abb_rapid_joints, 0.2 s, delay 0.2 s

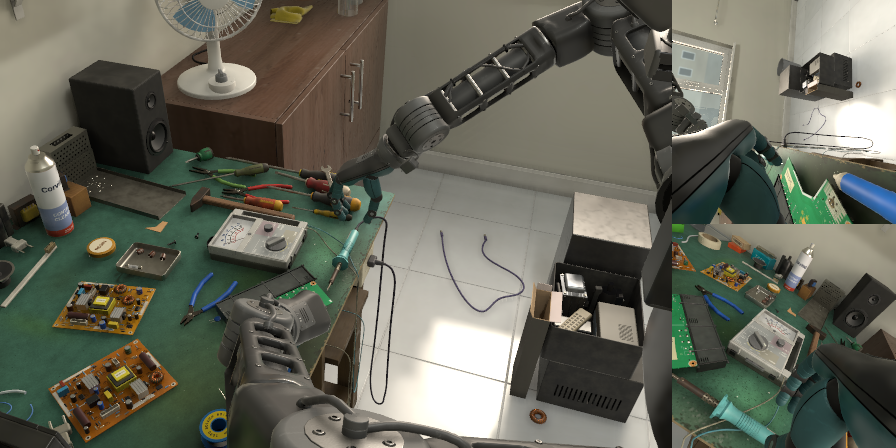R joints -46 117 24 112 66 -32 59, 541 -346 833, -1 6 -100, 100 4 -1, 32, tips 15 23 124, 21 70 126, 4 70 125, -12 71 122. L joints 106 27 -128 94 -11 24 45, 545 -24 839, 51 -39 -77, 60 80 -1, 59, tips 15 4 124, 15 -98 125, 6 -44 75, -10 -40 66. Torso joints 235. Base. Camera 280 563 1538, 25 -75 -61, -95 -32 2
T_ROB_R: MoveAbsJ [-45.9,116.6,23.9,112.4,65.8,-31.6,58.5], vmax, fine, tool0;
T_ROB_R: g_MoveTo 31.9;
T_ROB_R: Set_thumb [15.0,23.1,124.3];
T_ROB_R: Set_index [21.0,70.0,125.6];
T_ROB_R: Set_middle [4.0,70.1,124.9];
T_ROB_R: Set_ring [-12.5,70.7,121.8];
T_ROB_L: MoveAbsJ [105.6,27.1,-127.8,94.4,-10.8,23.9,44.7], vmax, fine, tool0;
T_ROB_L: g_MoveTo 59.5;
T_ROB_L: Set_thumb [15.4,3.8,124.5];
T_ROB_L: Set_index [15.4,-97.7,125.4];
T_ROB_L: Set_middle [6.0,-43.7,74.6];
T_ROB_L: Set_ring [-10.1,-40.2,66.4];
Set_torso [234.8];
Set_base [0.0,0.0,0.0];

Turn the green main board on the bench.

T_ROB_R: MoveAbsJ [-48.7,117.8,24.9,111.5,63.5,-30.5,61.1], vmax, fine, tool0;
T_ROB_R: g_MoveTo 32.2;
T_ROB_R: Set_thumb [15.1,22.8,124.4];
T_ROB_R: Set_index [21.0,70.0,124.9];
T_ROB_R: Set_middle [4.0,70.3,125.0];
T_ROB_L: MoveAbsJ [103.5,26.2,-127.2,92.1,-11.0,24.2,43.8], vmax, fine, tool0;
T_ROB_L: g_MoveTo 59.4;
T_ROB_L: Set_thumb [15.3,3.9,124.4];
T_ROB_L: Set_index [15.4,-97.9,125.3];
T_ROB_L: Set_middle [6.0,-43.8,74.6];
T_ROB_L: Set_ring [-10.1,-40.9,66.1];
Set_base [0.5,0.0,0.0];
